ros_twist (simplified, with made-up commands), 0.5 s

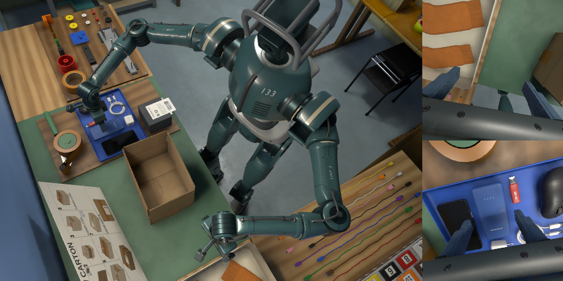R 485 -438 90, -1 0 -100, -22 -98 1, 74. L 510 256 247, -1 0 -100, -17 -99 0, 110. Base. Camera 742 317 1268, -41 -28 -87, -71 70 11

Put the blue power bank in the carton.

right_twist: {linear: {x: 0.000, y: 0.006, z: -0.104}, angular: {x: -0.02, y: -0.02, z: 0.00}}
right_gripper: {position: 0.056}
left_twist: {linear: {x: 0.000, y: 0.000, z: 0.000}, angular: {x: 0.00, y: 0.00, z: 0.00}}
left_gripper: {position: 0.110}
cmd_vel: {linear: {x: 0.000, y: 0.000}, angular: {z: 0.000}}
